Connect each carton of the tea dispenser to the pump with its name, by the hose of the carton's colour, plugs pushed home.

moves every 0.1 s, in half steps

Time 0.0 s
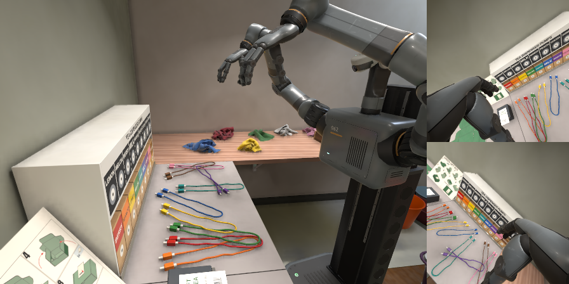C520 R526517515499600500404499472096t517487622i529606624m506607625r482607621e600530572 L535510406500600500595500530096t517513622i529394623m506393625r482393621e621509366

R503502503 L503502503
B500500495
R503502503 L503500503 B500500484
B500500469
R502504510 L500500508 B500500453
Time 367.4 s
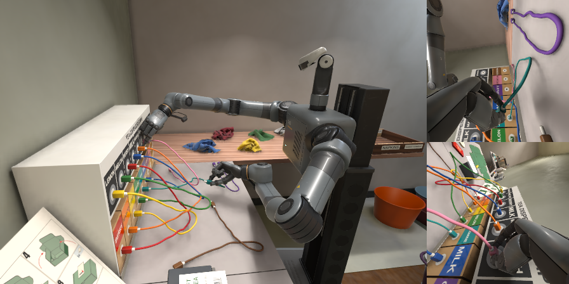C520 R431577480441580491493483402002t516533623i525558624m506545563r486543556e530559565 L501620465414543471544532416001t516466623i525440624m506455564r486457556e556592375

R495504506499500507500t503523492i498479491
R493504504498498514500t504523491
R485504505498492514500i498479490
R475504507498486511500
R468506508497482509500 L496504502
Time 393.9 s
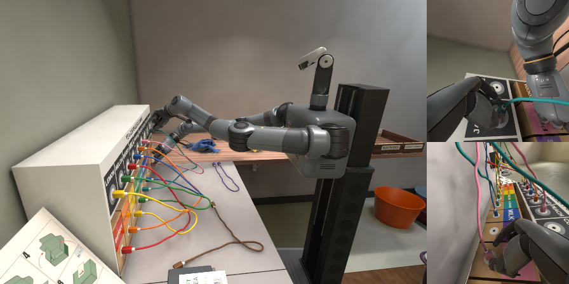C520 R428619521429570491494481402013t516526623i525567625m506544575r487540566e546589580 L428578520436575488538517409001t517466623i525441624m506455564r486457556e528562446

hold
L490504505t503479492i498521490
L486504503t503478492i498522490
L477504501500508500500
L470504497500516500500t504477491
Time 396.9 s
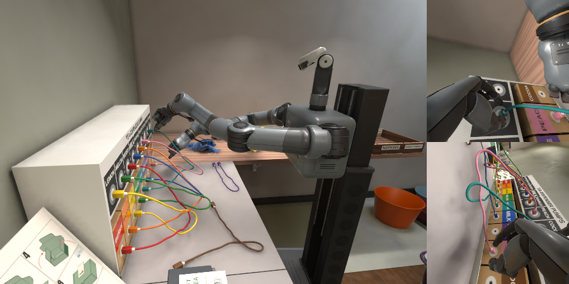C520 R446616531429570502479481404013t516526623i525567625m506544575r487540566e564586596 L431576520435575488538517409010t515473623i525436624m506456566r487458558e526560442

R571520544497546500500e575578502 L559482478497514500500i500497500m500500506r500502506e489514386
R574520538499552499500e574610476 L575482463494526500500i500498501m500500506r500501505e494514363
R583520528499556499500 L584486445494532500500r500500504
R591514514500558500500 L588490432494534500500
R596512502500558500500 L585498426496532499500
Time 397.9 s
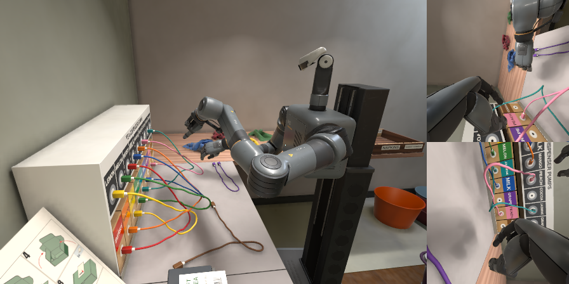C520 R495622536462571560408479467013t516526623i525567625m506544575r487540566e597623578 L475575486435574517486510402013t516474623i525433625m506456574r487460566e537567387

R562520506501556496500 L571544430500530497500
R544530517501556496500 L568550430500530497500
R525540529503540497500e473520456 L565556430499530499500
R508546535503520497500 L561562428499530499500
R501536531 L557566430500530497500
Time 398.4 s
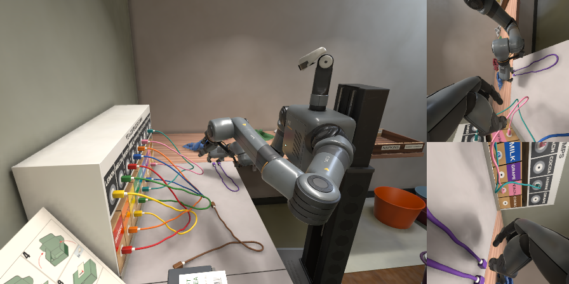C520 R504629542485570569402480499013t516526623i525567625m506544575r487540566e598629570 L494589467442574534459510409013t516474623i525433625m506456574r487460566e558570366

R501518517 L553568432503532497500
R500508506 L544570429503534497500
L538574426503536497500e584520469
L529580428504540498500e564528481
L519586430506542497500e537538496
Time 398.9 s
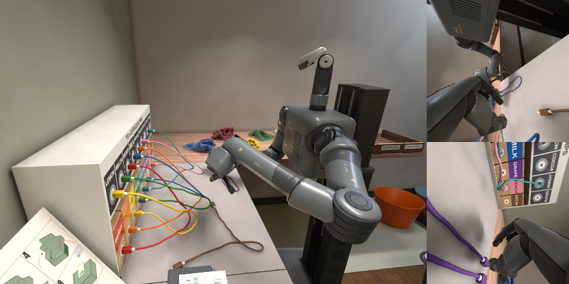C520 R505630543485570569402480499013t516526623i525567625m506544575r487540566e599628571 L505606449456573551435513425013t516474623i525433625m506456574r487460566e576576358

L504592440507546496500e506554511
L491596454508550494500e477564528
L487588482507538496500e471558531
R499504504 L488570510503518497500e481540523
L492542517501506499500e492520512
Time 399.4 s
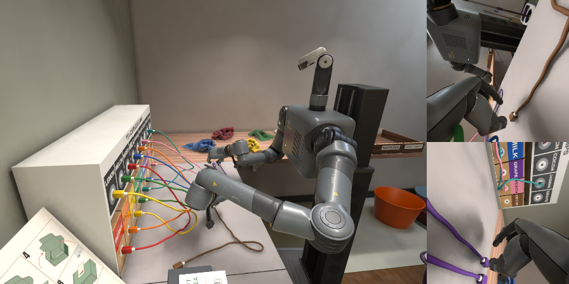C520 R504630543485570569402481499013t516526623i525567625m506544575r487540566e599628571 L505629442479571567414519453013t516474623i525433625m506456574r487460566e571590365

L496520510
hold
L497504503
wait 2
L500502503
hold
R500504503
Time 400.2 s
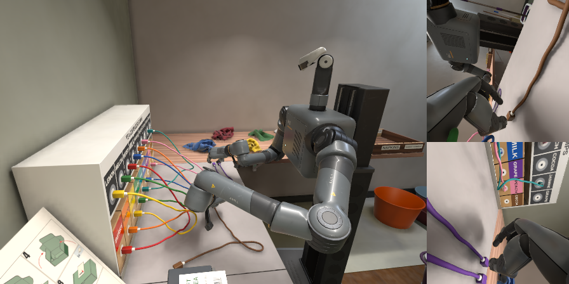C520 R505630543485570569402481499013t516526623i525567625m506544575r487540566e599628571 L505630442479571568414519453013t516474623i525433625m506456574r487460566e569591366

L501502501
R500506503
hold
R500504503
hold
R500508508
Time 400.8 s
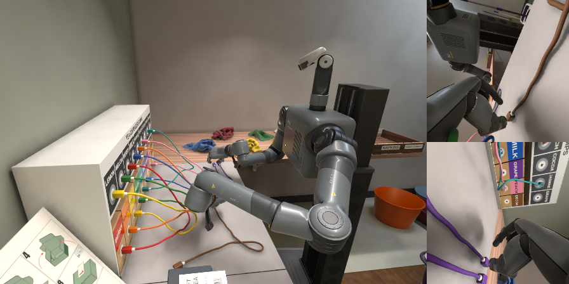C520 R505630543485570569402481499013t516526623i525567625m506544575r487540566e599628571 L505630442479571568414519453013t516474623i525433625m506456574r487460566e570591366

R499518524
R498528537
R497532538499500501500 L500502503
R497530530
R499528518
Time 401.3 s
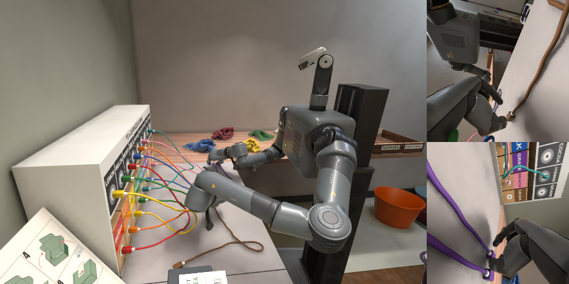C520 R504636550485571569402480499013t516526623i525567625m506544575r487540566e604626574 L505630442479571568414519453013t516474623i525433625m506456574r487460566e570591366

R499522510
R499514507
hold
Rt502500501
Rt502499501
Rt503499501
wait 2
Rt502504500i499496500
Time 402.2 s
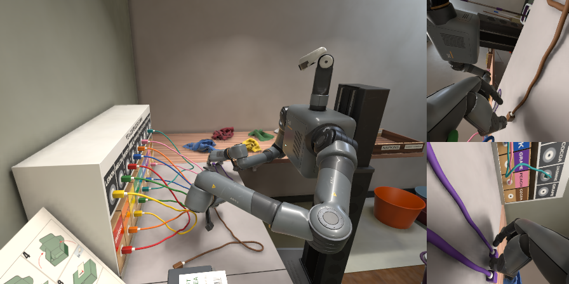C520 R504638550485570569402480499012t515527624i525567625m506544575r487540566e605626575 L505630442479571568414519453013t516474623i525433625m506456574r487460566e570591366

R500506503t502505500i500495500
Rt502505500i500495500
Rt501505500i499495500
Rt501505500i499495500
Rt501505500i500494500
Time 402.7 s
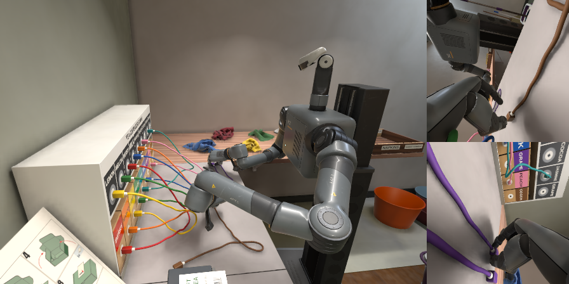C520 R504638550485570569402480499003t516533624i525561626m506544575r487540566e605626575 L505630442479571568414519453013t516474623i525433625m506456574r487460566e570591366

Rt501503499i500495498
Rt501510496i499488495m500500498r500500498
Rt502517494i498482492m500500497r500500497
Rt503518494m500500497
R502504504i499482492m500500497r500500497
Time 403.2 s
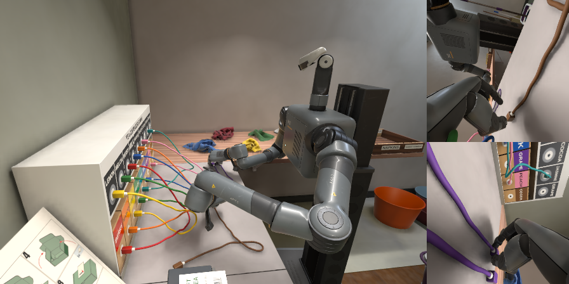C520 R504638550484570569402480499001t515534623i525559625m506544572r487540564e605626575 L505630442479571568414519453013t516474623i525433625m506456574r487460566e570591366

R497486503m500500497r500500497
R489462503499498499500t504514496i499484494m500500497
R473442502490486499500t504509498i499490497m500500497r500500497e453502495
R458432502481470496500t504507498i499492497m500500497e451494506
R438430502476460497500t504508498i499491497m500500497r500501497e441492508
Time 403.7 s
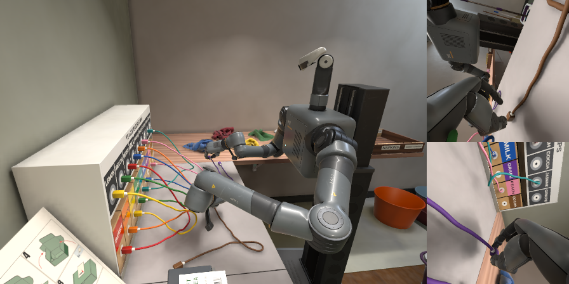C520 R497624550477577560403481486002t516533623i525559625m506544567r487540559e601625577 L505630442479571568414519453013t516474623i525433625m506456574r487460566e570591366

R421436500474458498500t503511497i499489496m500500497e427490505
R411442499476456499500t503513496i499487495
R405446499476454502500t503515495i499486494m500501498r500501499
R404454501476452505500t503516495i498484494
R404464501476448508500t504518494i499482493r500501499
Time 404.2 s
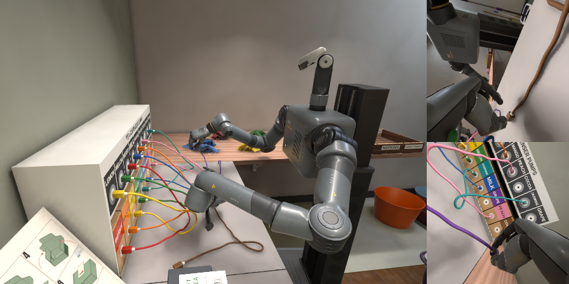C520 R472609548457586528416474452001t515534623i525559625m506545563r487542557e586620581 L505630442479571568414519453013t516474623i525433625m506456574r487460566e570591366

R409480500475448512500r500501499
R416494493475448515500
R424512473475450518500
R430526449478454521500
R444540426482460519500e446506464
